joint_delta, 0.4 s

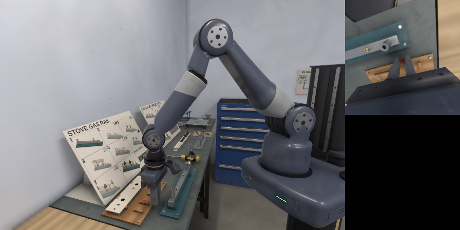R joints 16 53 90 0 37 24, 497 -124 38, 1 0 -100, 64 77 0, 17. Torso joints 546. Base. Camera 631 390 438, -36 -91 -20, -93 37 -2

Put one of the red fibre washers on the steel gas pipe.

R515401562500538485497 B500500500
